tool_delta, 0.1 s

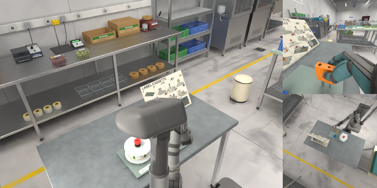R 215 961 987, -39 70 59, 83 -1 56, 13, tips 13 27 104, 18 53 105, 3 53 105. Base. Camera 1062, -2 55 83, 100 4 0

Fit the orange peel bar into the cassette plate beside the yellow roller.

R495501503500500500487t503517494i499488496m501492497 B500500500
